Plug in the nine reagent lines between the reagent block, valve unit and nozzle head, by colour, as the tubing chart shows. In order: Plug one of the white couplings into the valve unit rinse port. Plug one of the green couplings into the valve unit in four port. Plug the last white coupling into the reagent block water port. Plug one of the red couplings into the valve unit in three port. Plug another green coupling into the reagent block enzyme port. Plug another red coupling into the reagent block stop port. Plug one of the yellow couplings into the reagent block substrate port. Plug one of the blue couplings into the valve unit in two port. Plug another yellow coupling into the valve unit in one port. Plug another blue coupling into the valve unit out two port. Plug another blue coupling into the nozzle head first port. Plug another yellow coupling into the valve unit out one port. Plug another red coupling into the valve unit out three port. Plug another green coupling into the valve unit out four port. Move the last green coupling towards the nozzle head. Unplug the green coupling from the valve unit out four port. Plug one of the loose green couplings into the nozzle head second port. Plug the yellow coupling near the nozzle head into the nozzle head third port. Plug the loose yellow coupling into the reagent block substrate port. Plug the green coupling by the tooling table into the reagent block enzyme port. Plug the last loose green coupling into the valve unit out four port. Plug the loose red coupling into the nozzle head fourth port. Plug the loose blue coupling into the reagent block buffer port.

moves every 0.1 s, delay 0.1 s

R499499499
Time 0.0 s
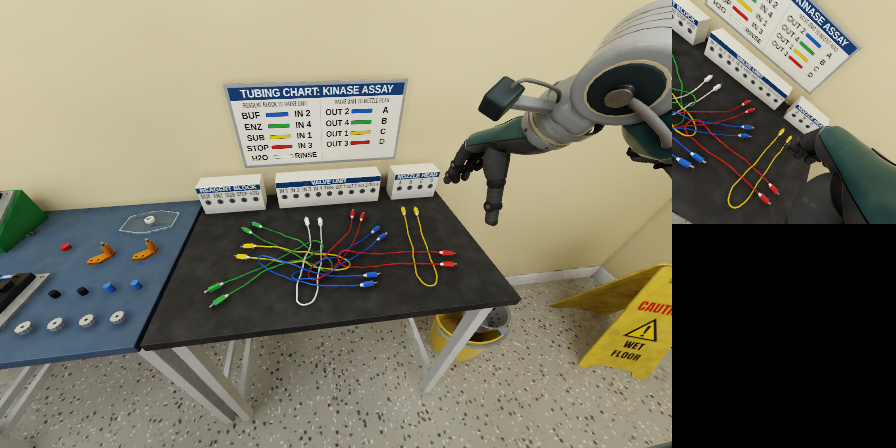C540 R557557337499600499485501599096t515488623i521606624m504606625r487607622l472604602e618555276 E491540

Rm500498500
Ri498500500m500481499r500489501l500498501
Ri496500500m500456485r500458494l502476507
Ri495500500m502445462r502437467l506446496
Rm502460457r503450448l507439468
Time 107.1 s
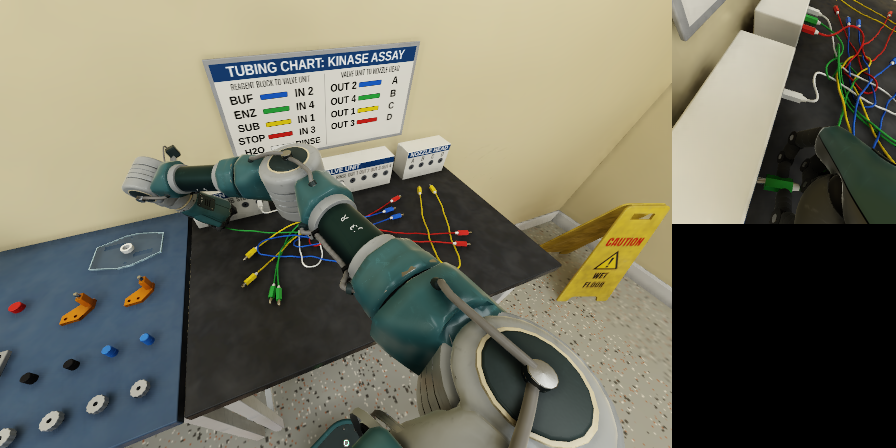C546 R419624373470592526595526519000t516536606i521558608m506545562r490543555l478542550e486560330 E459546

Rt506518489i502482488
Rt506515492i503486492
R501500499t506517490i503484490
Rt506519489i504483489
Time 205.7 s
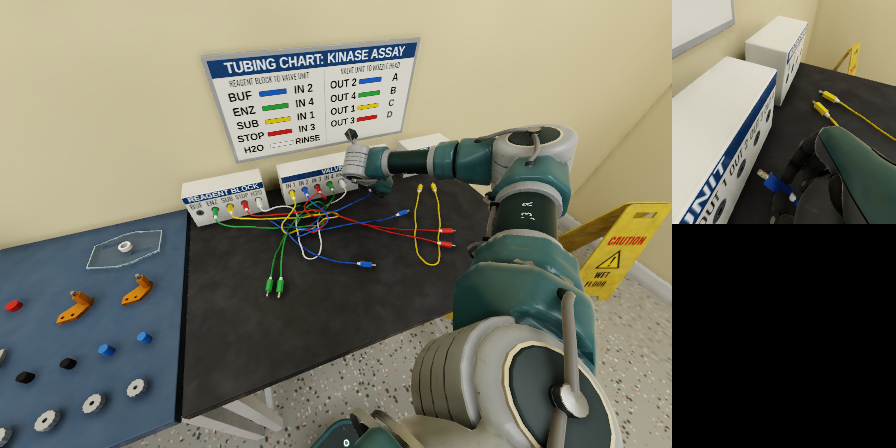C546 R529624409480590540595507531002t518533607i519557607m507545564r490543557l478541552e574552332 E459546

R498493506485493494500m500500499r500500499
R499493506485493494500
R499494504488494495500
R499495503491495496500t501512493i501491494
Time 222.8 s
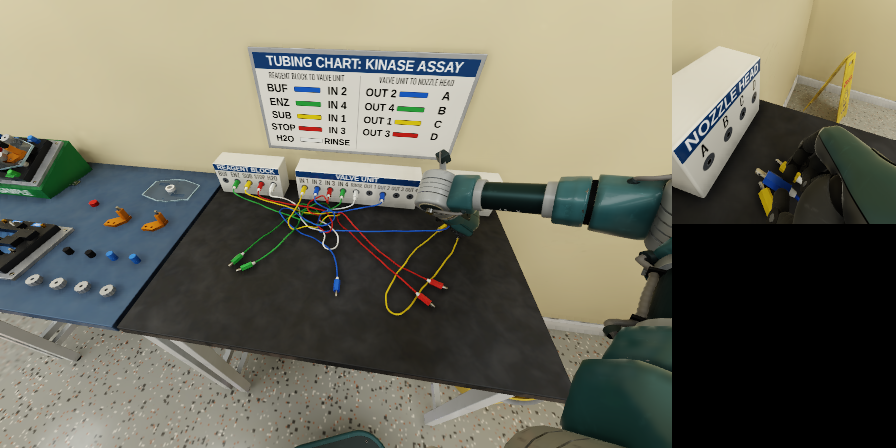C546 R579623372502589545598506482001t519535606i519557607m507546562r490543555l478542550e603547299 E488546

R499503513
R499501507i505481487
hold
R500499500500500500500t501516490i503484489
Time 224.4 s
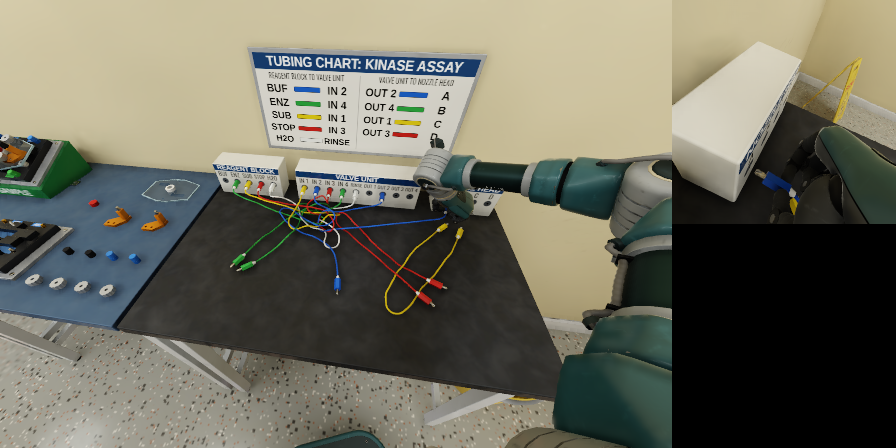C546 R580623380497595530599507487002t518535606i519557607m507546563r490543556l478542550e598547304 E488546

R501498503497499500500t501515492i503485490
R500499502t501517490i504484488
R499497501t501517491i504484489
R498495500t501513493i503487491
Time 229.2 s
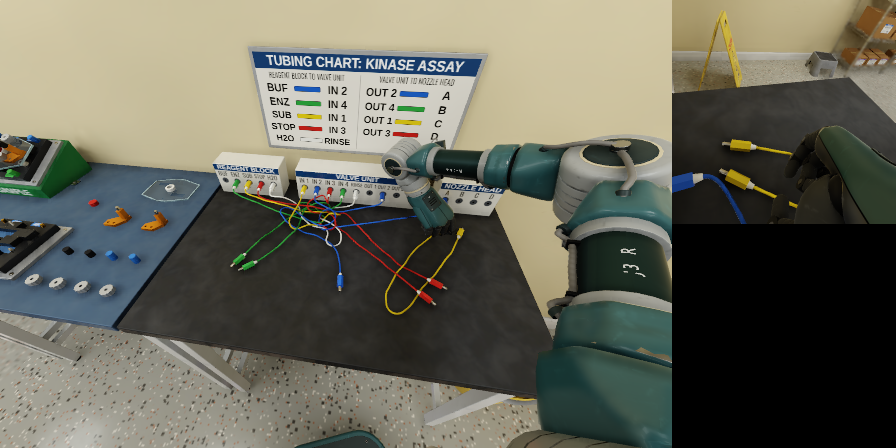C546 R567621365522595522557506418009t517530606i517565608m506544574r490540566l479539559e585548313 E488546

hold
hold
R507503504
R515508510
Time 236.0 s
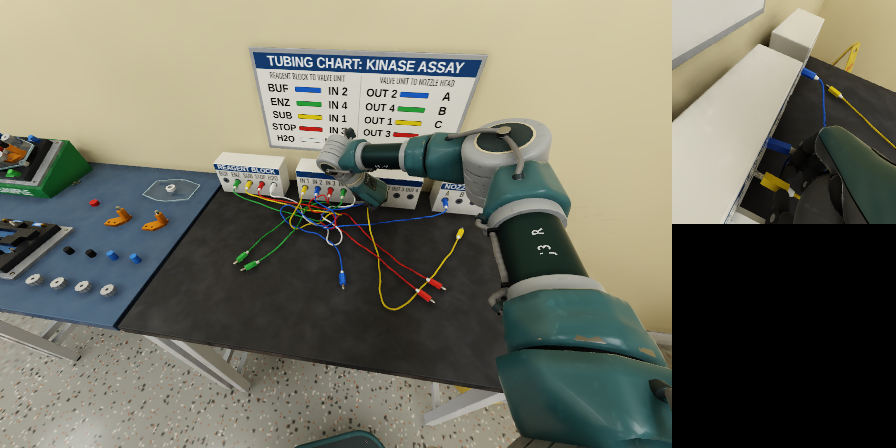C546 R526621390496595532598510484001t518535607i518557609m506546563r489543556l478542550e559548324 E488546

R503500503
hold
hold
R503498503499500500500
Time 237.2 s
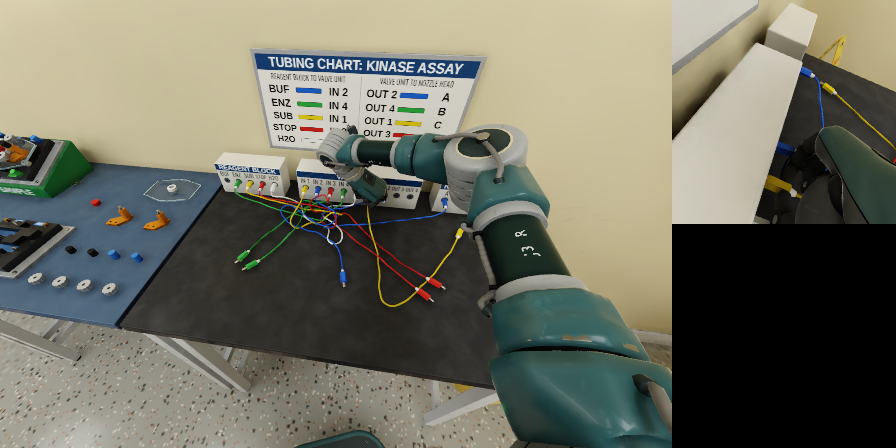C546 R527621394497596528596510474001t515535606i518557609m506546563r489543556l478542550e553551327 E488546

R505499512
hold
R504500511
hold
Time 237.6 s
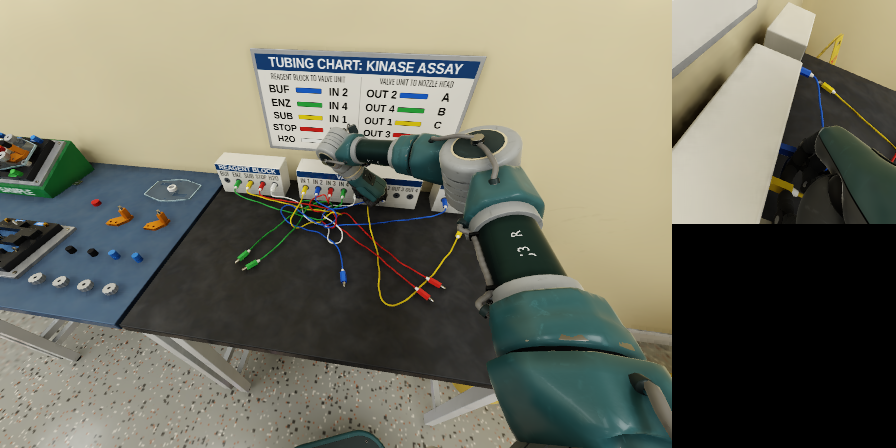C546 R527621394498596528596510473001t514536606i518558609m506546563r489543556l478542550e552551327 E488546

hold
hold
R506498510
R507497509
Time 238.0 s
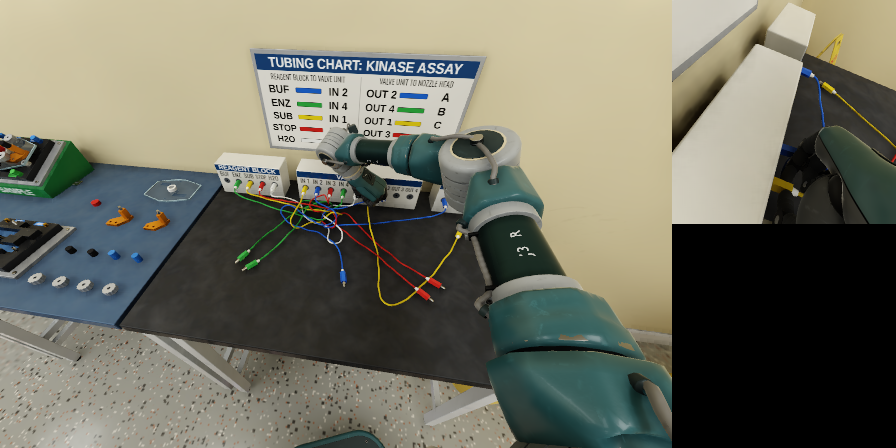C546 R527621394498596528596510473001t514536606i518558609m506546563r489543556l478542550e552551327 E488546

R507497508
R508497507
R508497507
R508497507
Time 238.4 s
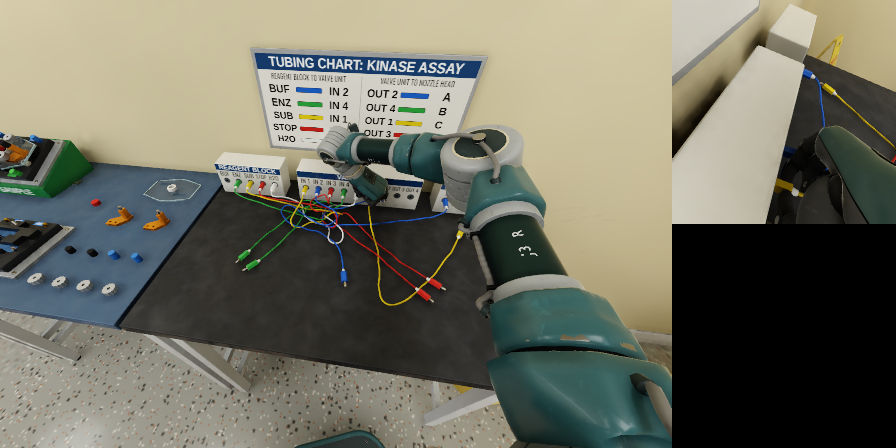C546 R527621394498596528596510473001t514536606i518557609m506546563r489543556l478542550e553550326 E488546

R508496507t506522486i505478484
R508496507501500500500
hold
hold
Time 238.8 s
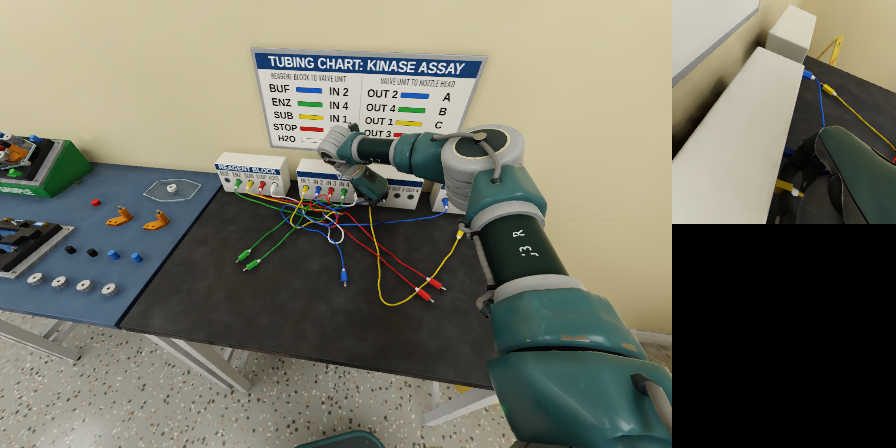C546 R528621394498596528596510473001t513536607i518557610m506546563r489543556l478542550e553550326 E488546

R507497503
R507497500t506516490i504484488m500499503r500499502l500499501
R506497499t505505497i501497494m500499506r501498507l501499503
Rt504496500i500507498m500498509r501498506l501497506
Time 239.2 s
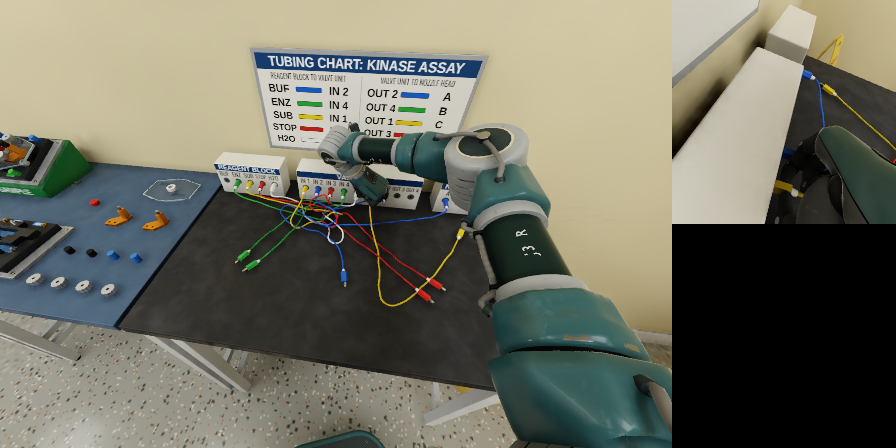C546 R528621393498596528596510473001t514534607i518557609m506544565r490542558l478541552e554550325 E488546

Rt504494501i499509498m500499505r500499507l501498507
Rt503494501i499509499m500500502
Rt501497500i499509501m500500502r500500502
R505498501t500500499i499510502r500500502l500500502
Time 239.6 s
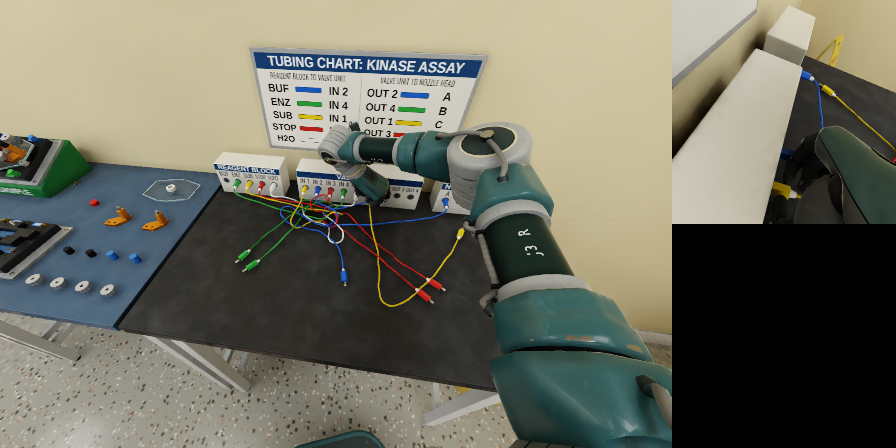C546 R528620393498596529596510473009t518528607i518560605m506543571r490541565l479539558e555549325 E488546

Rm500500502
R505498500i499509503m500500502
R505493496i499509503
R505486492500500500500
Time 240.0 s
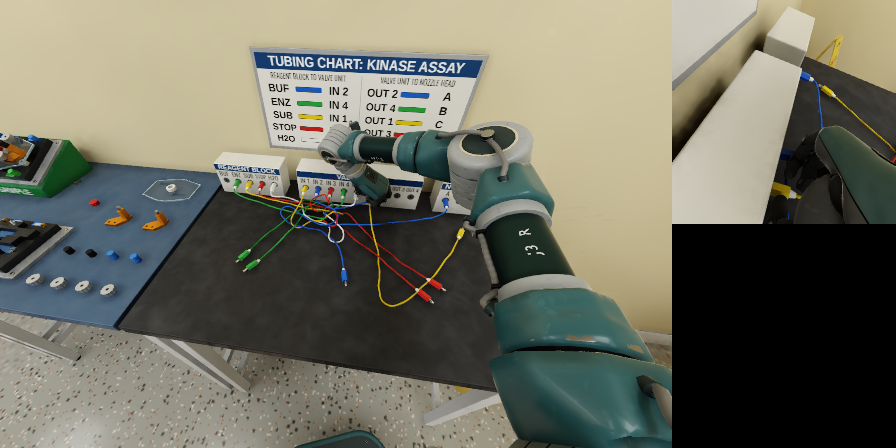C546 R528619392498596529596510473009t518529607i518564607m506543574r490540566l478539560e556548325 E488546

R505478483500504500500i499508503
R504476474500510499500i499504502
R505480467499522499500i500496500
R509487464498534498500i501494499e499491499
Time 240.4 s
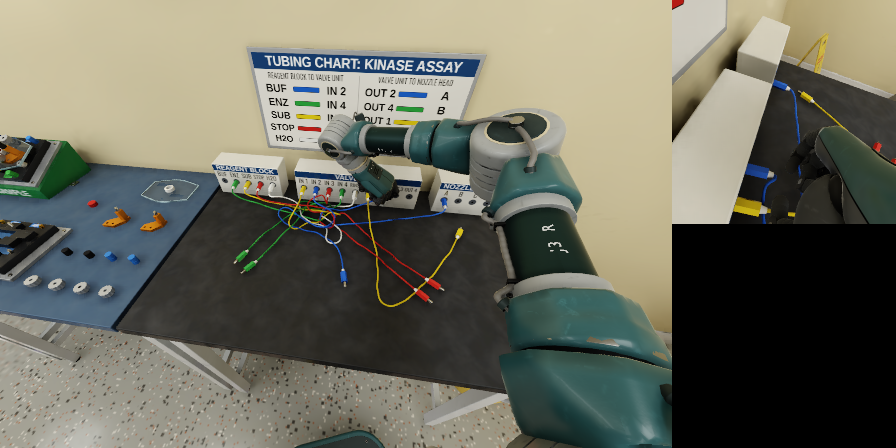C546 R530611383503596528590509458013t518529606i517570609m506543574r490540566l478539560e560544323 E488546

R513493463497541498500i501494498e499492499
R515497462497543498500e503492498
R516500462497543499500e511498498
R515503462497543499500e519504496
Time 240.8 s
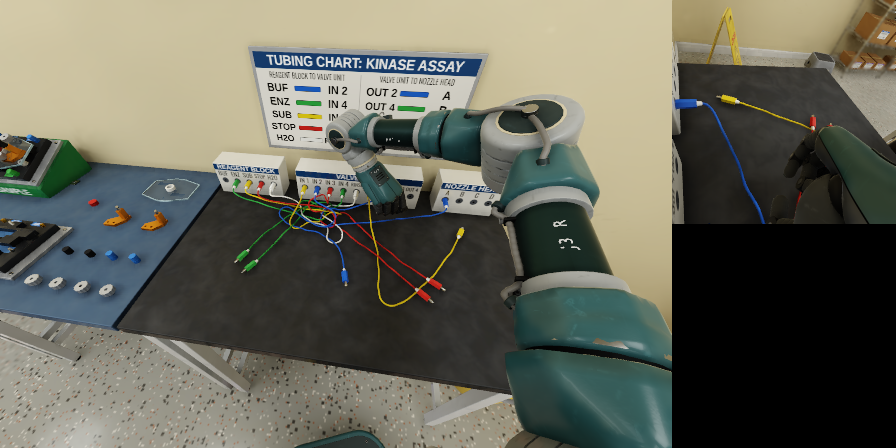C546 R537609367520596518550506414010t518529607i518565608m506543574r490540566l478539560e563540322 E488546

R515506462496544500500
R515509463496544500500
R515512463496543501500
R515515462496542501500
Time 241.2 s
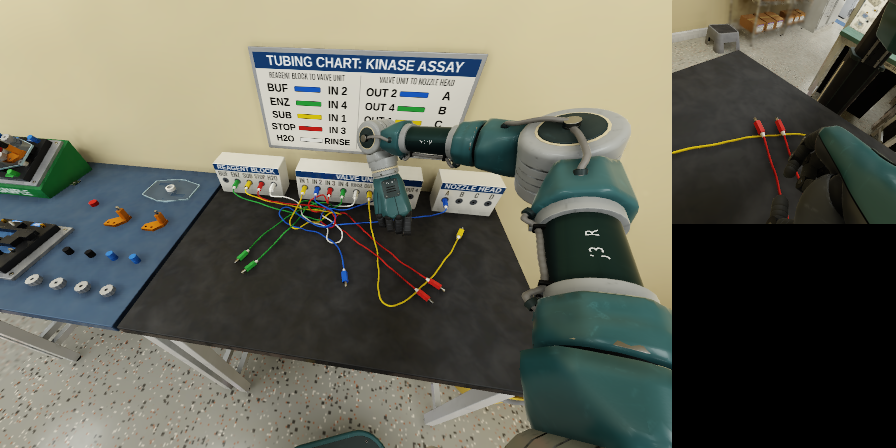C546 R544613352525597498490501401010t518529607i518565608m506543574r490540566l478539560e577544317 E488546

R515517464497541502500
R513518468498537502500
R510515475498529502500
R506511482498520501500
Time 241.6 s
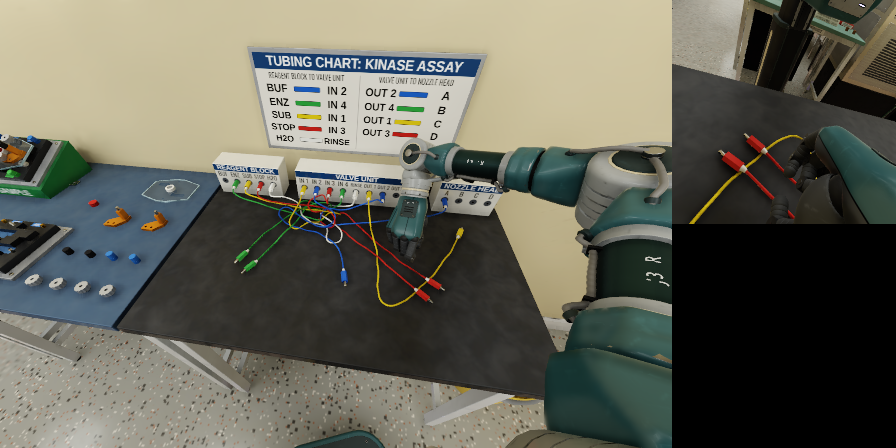C546 R549620339519597483442497419010t518529607i518565608m506543574r490540566l478539560e594548307 E488546

R502505490499511501500
hold
hold
hold
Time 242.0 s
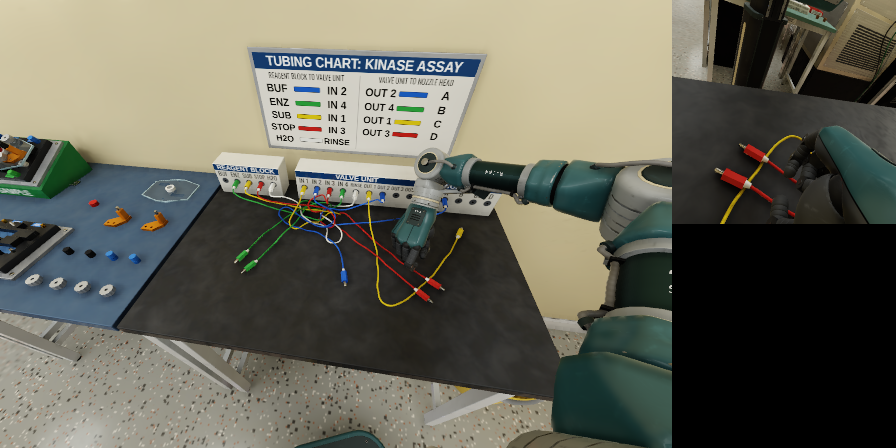C546 R550622336516597481434496425010t518529607i518565608m506543574r490540566l478539560e598549304 E488546

R507504492499500498500
R515508484498499497500
R521512480497498496500
R520515480497498496500
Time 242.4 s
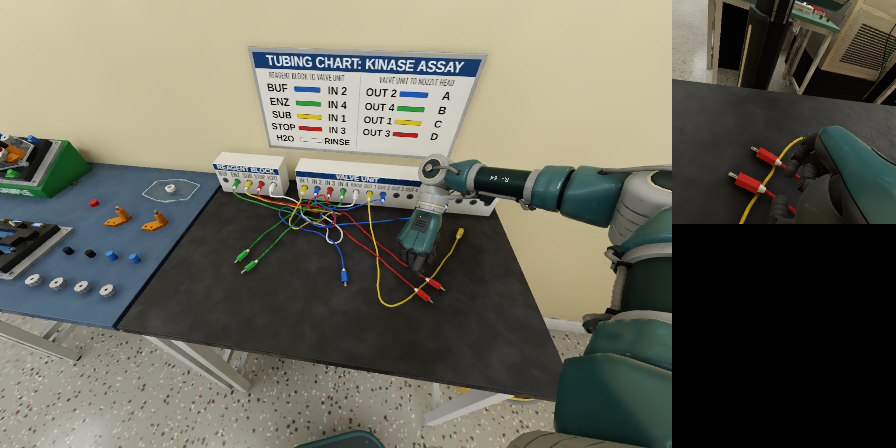C546 R556625331520596479435496424010t518529607i518565608m506543574r490540566l478539560e601551301 E488546

R513517486498499497500
R504517493
R500514498
R499511499
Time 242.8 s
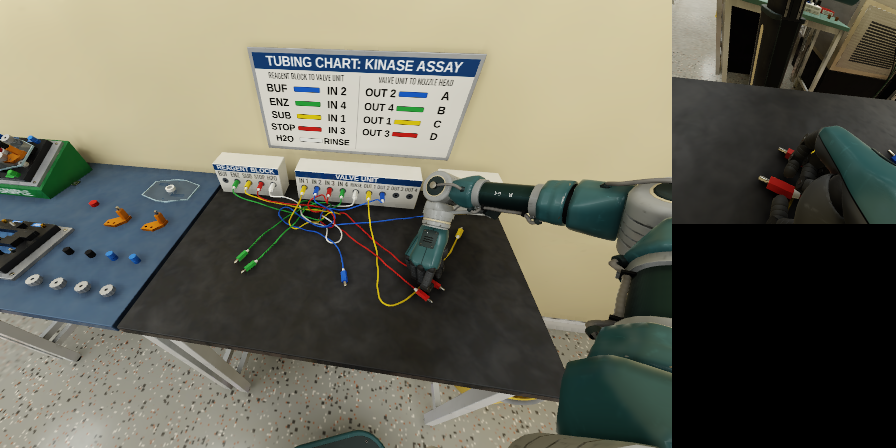C546 R559632328523595477436497424010t518529607i518565608m506543574r490540566l478539560e602553301 E488546

hold
Rt499500499
hold
R500502499499500500500t499500500
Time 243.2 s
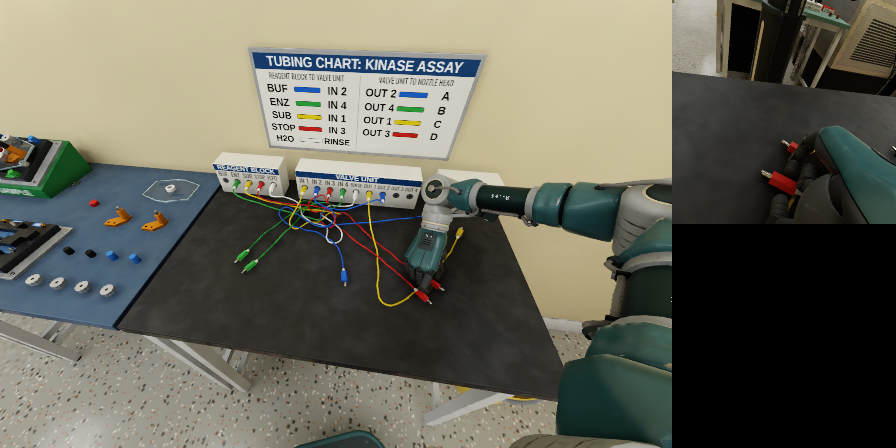C546 R559633328523595477436497423009t518529605i518564607m506543574r490540566l478539560e602554301 E488546

Rt499500501
hold
Rt498499502
R499502498
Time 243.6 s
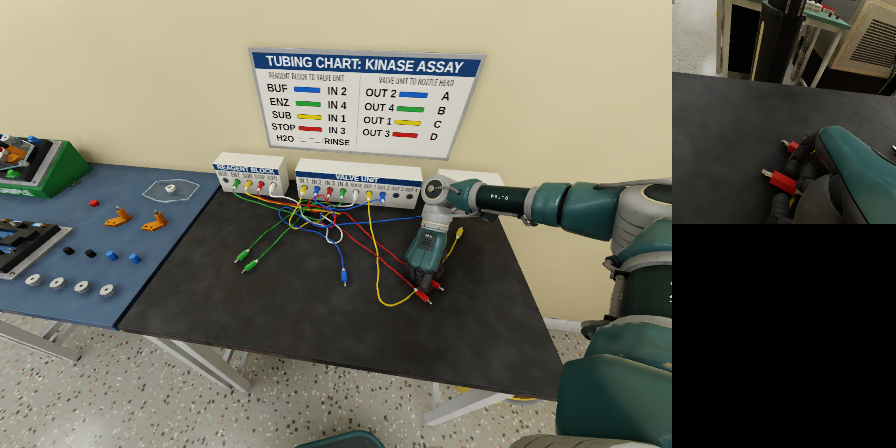C546 R559633328523595477436497423009t518530605i518564607m506543574r490540566l478539560e601554301 E488546

Rt498499502
Rt498499503
Rt498501502i500498500
Rt499504501i500495500
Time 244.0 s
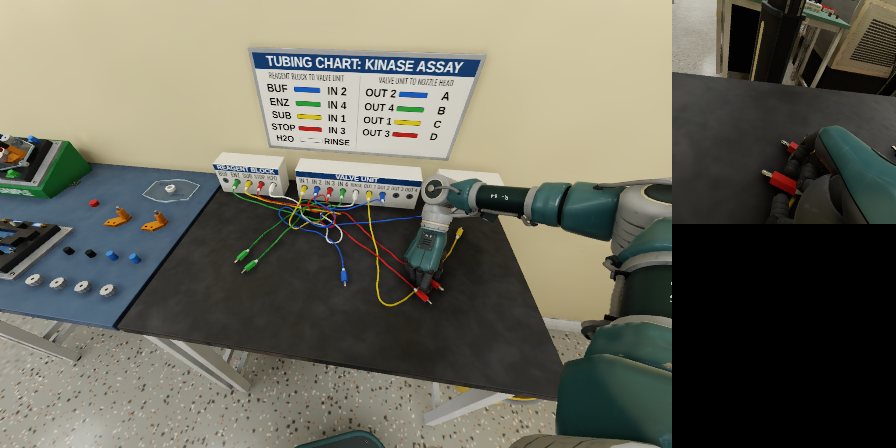C546 R559633328523595477436497424008t518530606i518564607m506543574r490540566l478539560e601554301 E488546

hold
Ri500495500
Ri501495500
Rt499500501i500499500
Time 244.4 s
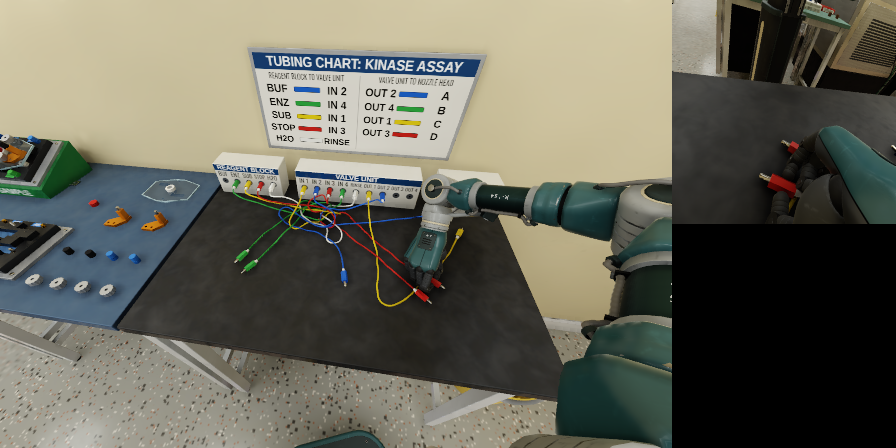C546 R559633328523595477436497424004t518532606i518559608m506543574r490540566l478539560e601553301 E488546

Rt500507497i502493496m500500499r500500498l501501499
Rt501516493i503485491m500500497r500500497l501500497
Rt502521488i504481487l501500497
Rt502520489m500500497r500500497l501500497
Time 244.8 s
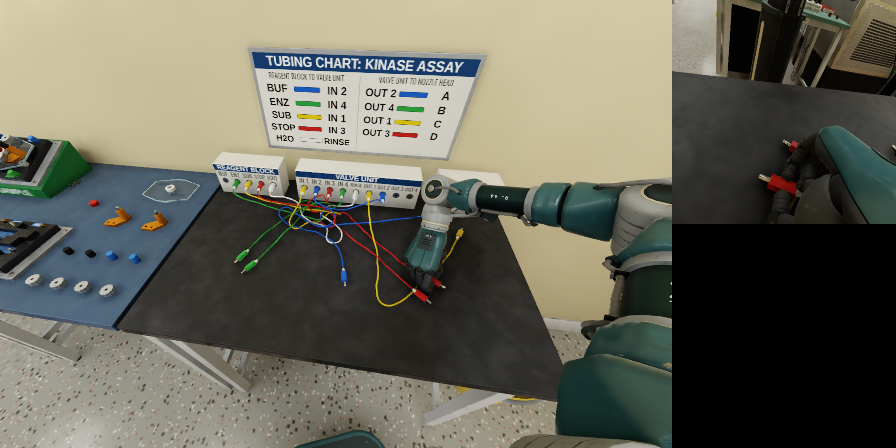C546 R559633328523595477436497424001t519534605i519556606m506543572r490540564l479539557e601554301 E488546

Ri504482489m500500497r500500497l501500497
Rm500500497r500500497
Rm500500497r500500497l500500498
Rt501520489m500500497r500501497l500500498
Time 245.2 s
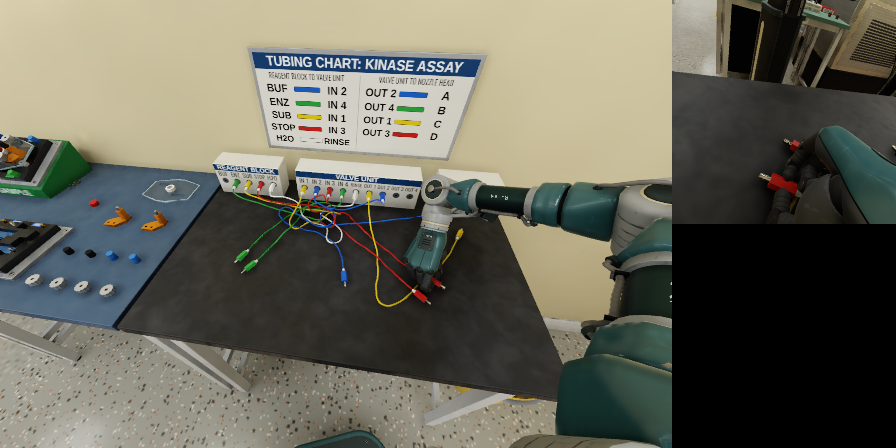C546 R559633328523595477436497424000t519535605i519556607m507543568r490540560l479539554e601554301 E488546

hold
Ri504481488m500500497r500501498l500501498
hold
R499500498
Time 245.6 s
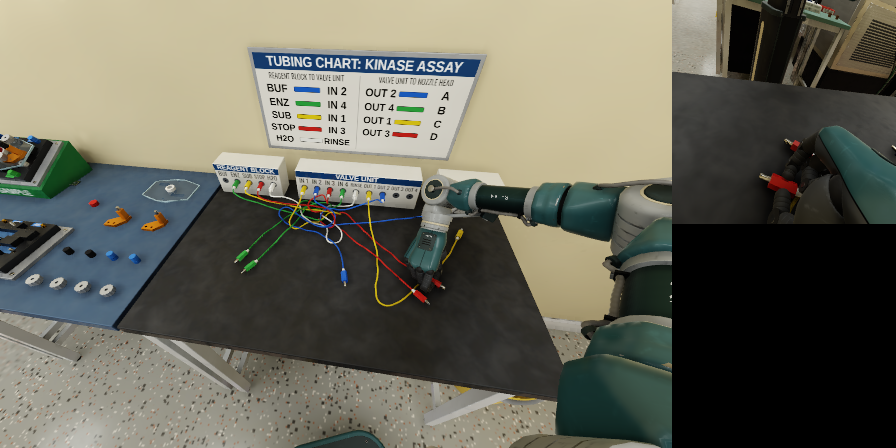C546 R559633328523595477436497424000t518535605i519556607m507543564r490541558l479540552e601554301 E488546

R499495498m500501499r499501498l500501499
R499486499500499500500
R497474503501494499500t503519489i504482488m500501499l500501499
R495466508501488498500t503515492i503486492m500501498r500501499l500501499
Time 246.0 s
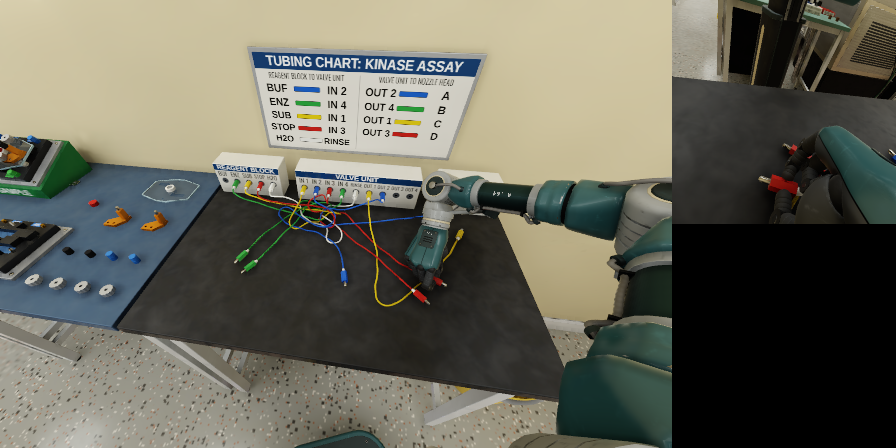C546 R559628329524595478438497421000t517535606i519556607m507544563r490542556l478541551e601552301 E488546

R491463516503476496500t502510495i502489495e479481518
R487464524504465495500r500501499e468477525
R485468528505460495500t502513493i503487493r500501500
R486474529506459496500t502516492i503485491m500500501
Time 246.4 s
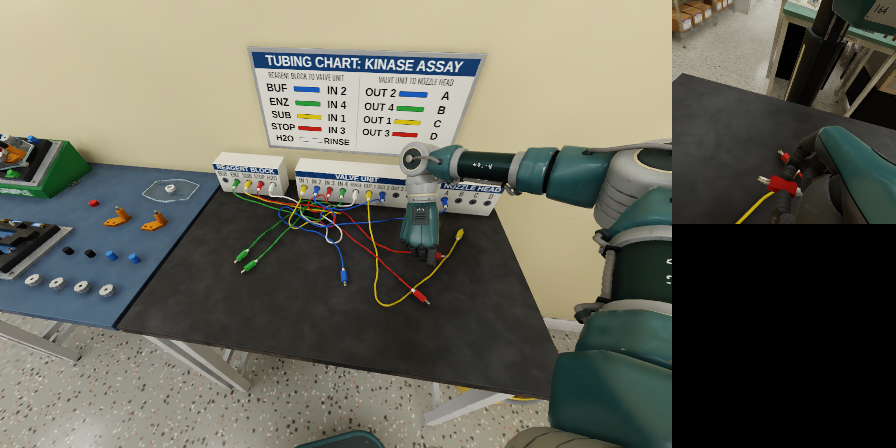C546 R555613339535594497479504402001t517534606i519557608m507545562r490543555l478542550e591543309 E488546

R487480528507459497500t502518490i503484489
R486485528508459498500t503519488i504482488
R486492528508459499500t503521487i504481487
R486497529508459500500e489490504
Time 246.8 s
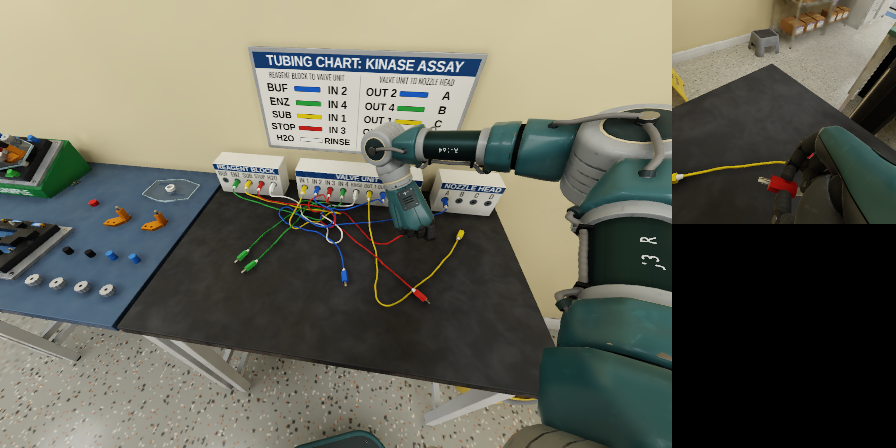C546 R550606353530591527538515409001t517535606i519556607m507545563r490543556l478542550e582538313 E488546

R487504529507460501500
R487509528507460502500t504521487
R488515527507460504500
R489519527506462505500
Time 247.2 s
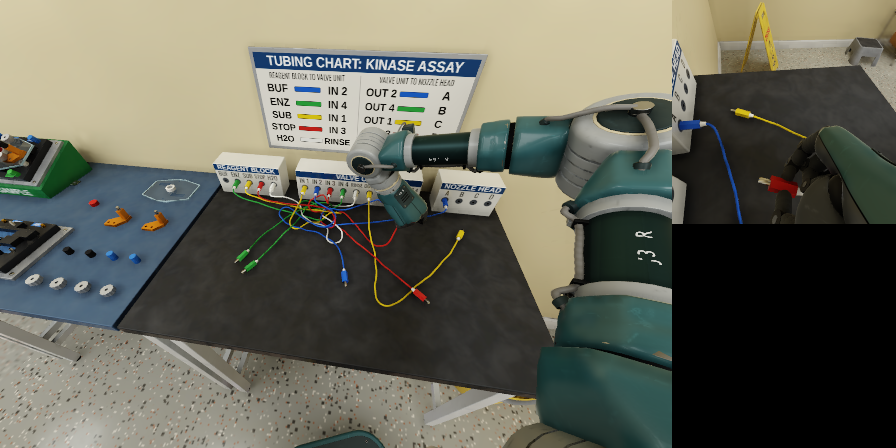C546 R544610366504588547581524447001t516535606i519556607m507545563r490543556l478542550e582537313 E488546

R493523527504468505500
R497524527503475504500
R504520526502486502500
R508516523501494501500e499507502
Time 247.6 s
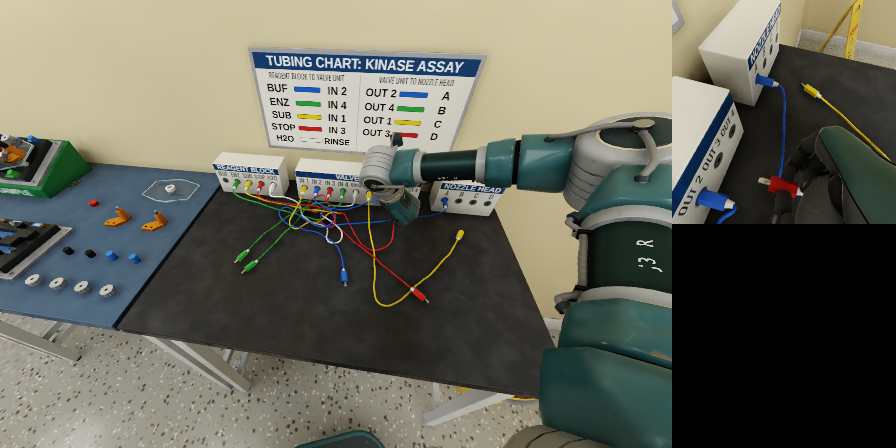C546 R542619378482586548594530481001t516535606i519556607m507545563r490543556l478542550e585542313 E488546

R508511518
R506507513
R504504508t504519488i504482488
R502501505t503515492i502486492m500500499r500500499
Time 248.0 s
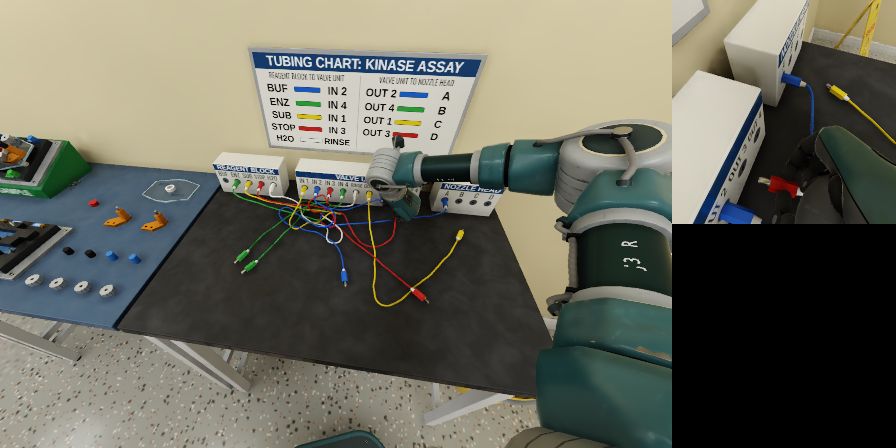C546 R544623385481586548594531483001t516535606i519556607m507545563r490543556l478542550e583544314 E488546

R501500502t503511495i502490495
Rt503510495i502491495
hold
R499499499m500500501
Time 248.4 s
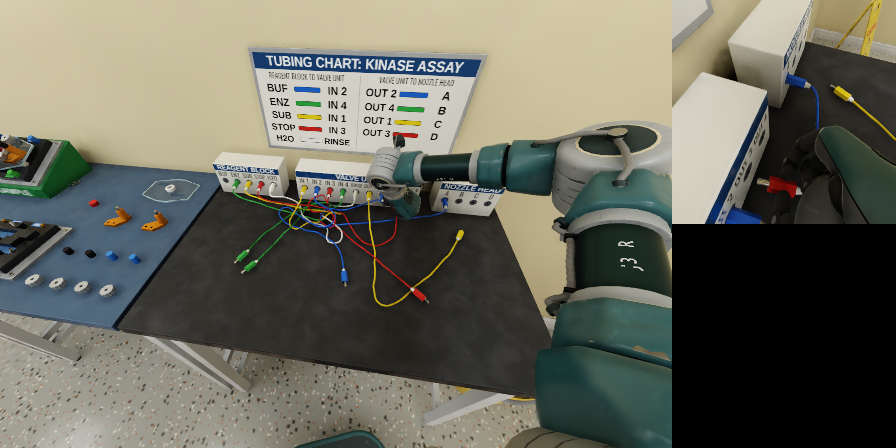C546 R545623386481586548594531483001t517534606i521556608m507545562r490543555l478542550e583544314 E488546

R499499499500501500500
R500498501495504501500
R500497502490508502500
R499497503489509503500
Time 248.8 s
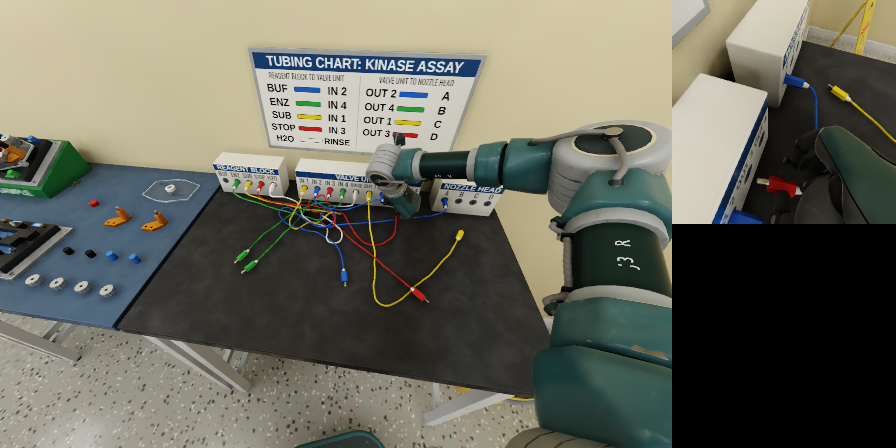C546 R545623386482588543592531475001t517534606i521556608m507545563r490543555l478542550e581544315 E488546

R499497503490508503500
R500497502492506502500
R499497500495504502500
R499498499497502501500
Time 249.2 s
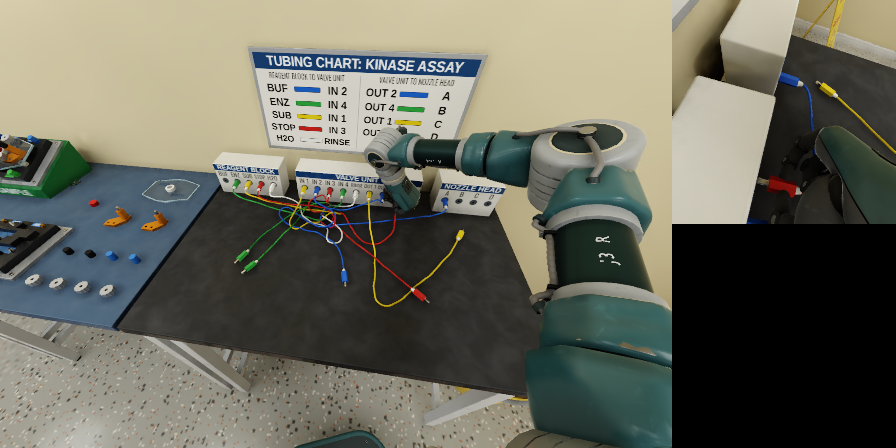C546 R545622387482592534588530463001t517534606i521556608m507545563r490543555l478542550e577545317 E488546

hold
hold
R500501500
R500502501
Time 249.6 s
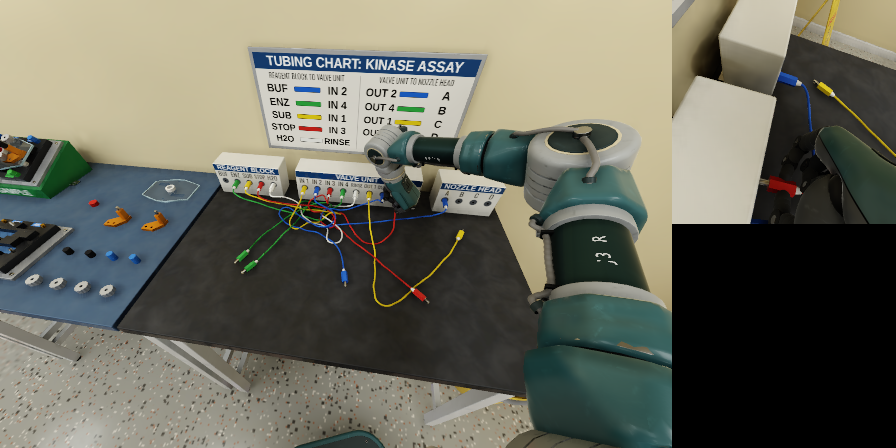C546 R545622387482593533587530462001t517534606i521556608m507545563r490543555l478542550e576545318 E488546

R500501501
R500499501
R499496501
R498494500
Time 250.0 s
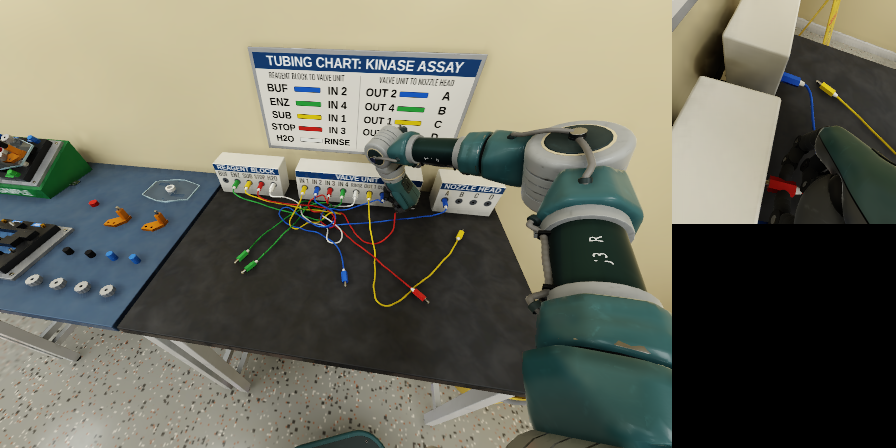C546 R545622388482593533587530462001t517535606i521556608m507545563r490543555l478542550e576545318 E488546

hold
R500498500
R500501501
R500502501t504513493i500488493r500500501l500500501
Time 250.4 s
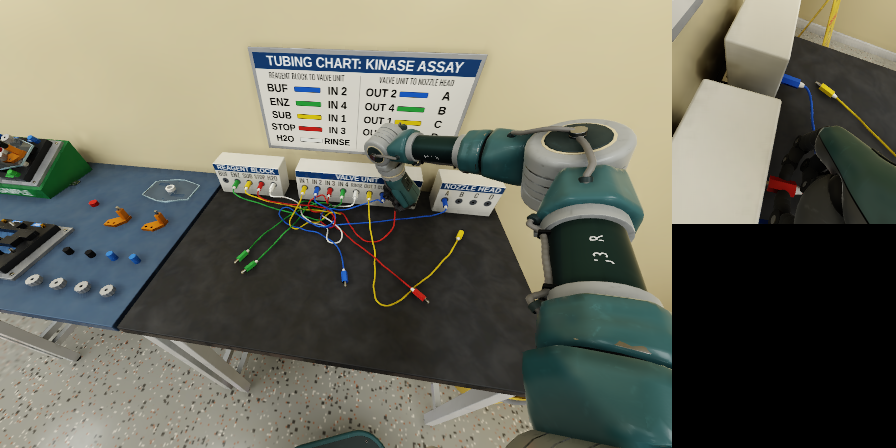C546 R545622389482593533587530462001t517534606i521556608m507545563r490543555l478542550e575545318 E488546

Rt504515492i500486492
R500500500t504517490i501485491
Rt504519489i503484490
Rt504521487i503482488
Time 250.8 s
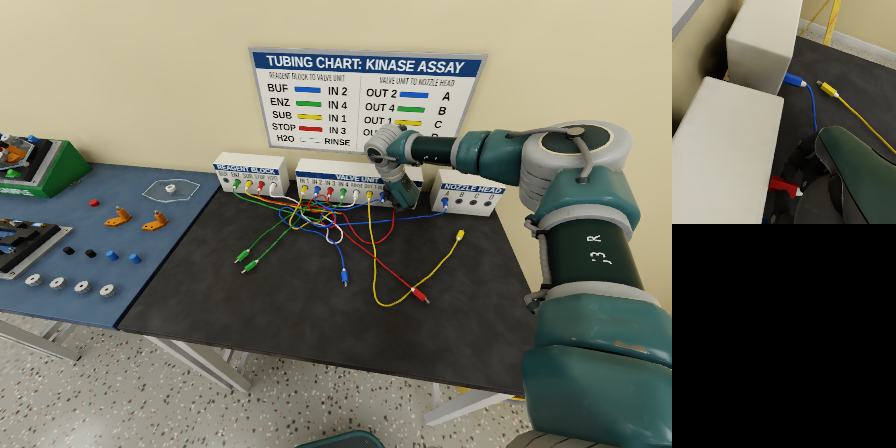C546 R545622389482593533587530462001t517535606i520556608m507545563r490543556l478542551e575546318 E488546

Rt505522486i503481487
hold
R501499500499500500500
R501499502498501501500
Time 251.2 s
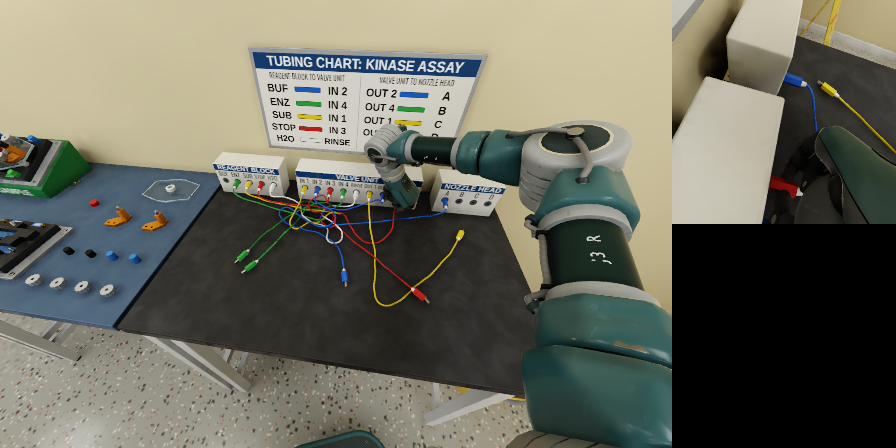C546 R545622389482593532587530462001t517535606i519556607m507545563r490543556l478542551e575546318 E488546

R501499504497501501500
R501498506497502501500
R501499507498503501500
R502499508500504500500
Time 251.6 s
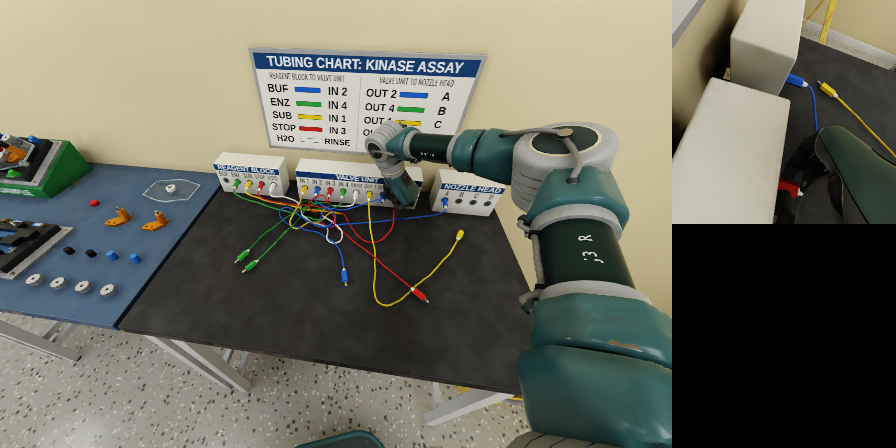C546 R545622391481594529586530459000t516535606i519556607m507545563r490543556l478542551e573547320 E488546

R502499510501504500500
R502500511501503500500t505520488
R502499510500502500500
R501498508
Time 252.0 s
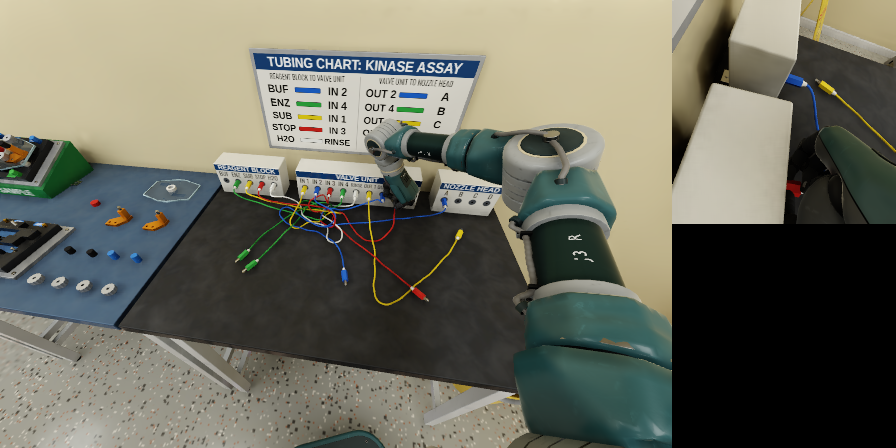C546 R546622393483594530584530455000t513536605i519556608m507545563r490543556l478542551e570548322 E488546

R499498505
R498498504501500500500
hold
hold
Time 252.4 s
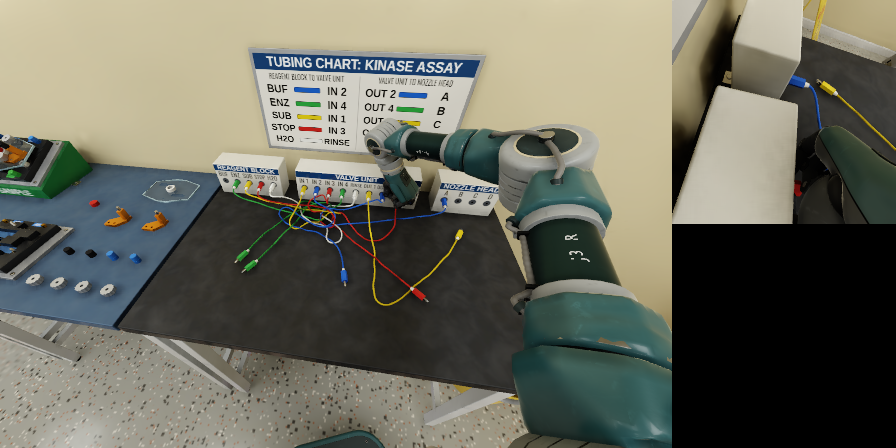C546 R546622393483594530584530454000t512537604i519557608m507545563r490543556l478542551e570548322 E488546

R498498501t504510495i502489494
R498498499t500499500i500499500
R498498499i500501500
Rt500498500
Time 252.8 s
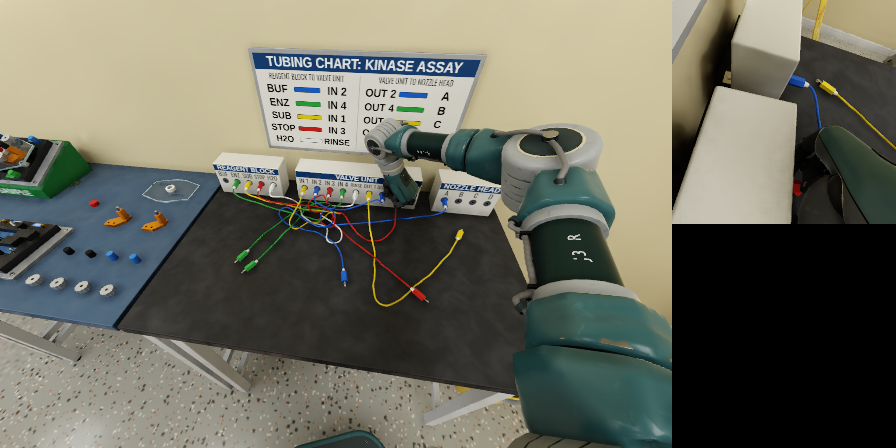C546 R546622393483594531584530455001t512536605i519559608m507545563r490543556l478542551e571547321 E488546

Rt500498500i500500499
Rt500497501i500501499
R498498498t502495501i499505499m500499504r500498503l501498502
R498497498t504496501i499505499m500498507r500499503l500499502
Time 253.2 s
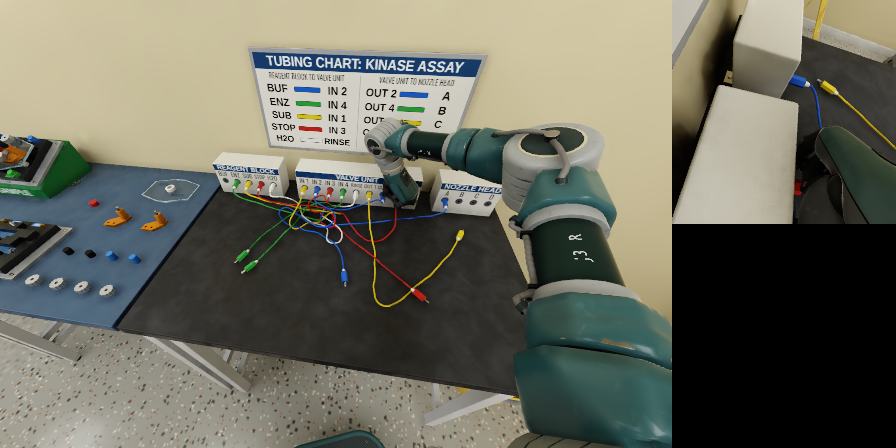C546 R545622392483594530584530455006t512532605i518562608m507545564r490543557l478541551e571547320 E488546

R500491494t505497501i499505500m500498507r500498506l501498506
R502484490500501500500i499501500m500500506r500500504l500500504
R502476484500505500500t504499501i500499500m500500505r500499503l501500502
R501471480500510499500t501500500r500500502l500500502
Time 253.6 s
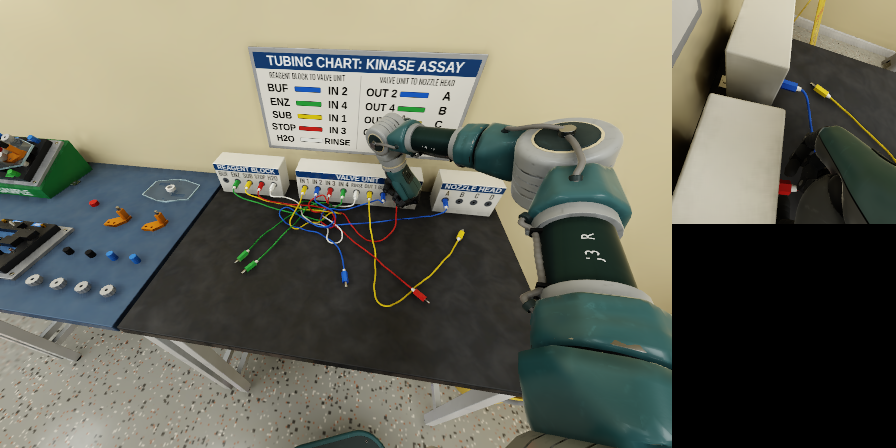C546 R546616389484594531583530452010t517529606i517566607m507543572r490541562l478540556e574544318 E488546

R500466482499523498500r500500502
R498463487498536498500r500500502e485486503
R497464490498540497500r500500502l501500501
R497468490498538497500l501500501
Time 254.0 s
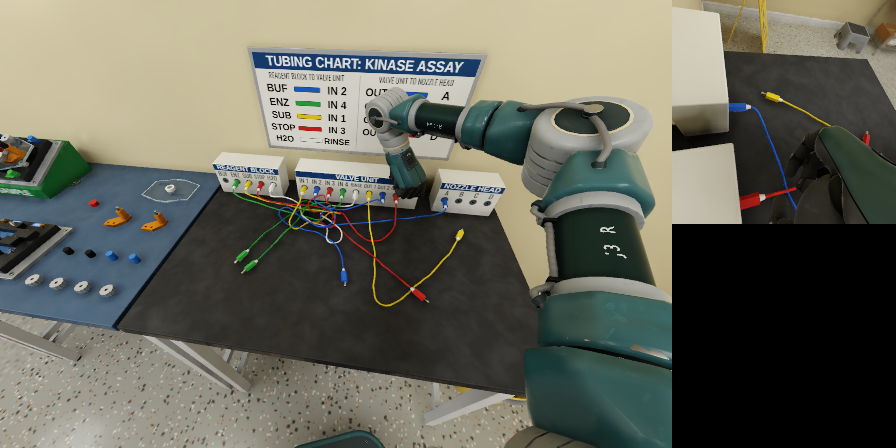C546 R546601383501594533555527421009t517530606i518565607m507543574r490541565l478540558e571537318 E488546

R498476491498530498500r500499501
R499483494498521499500l500500501
R499491497499511499500
R499497498
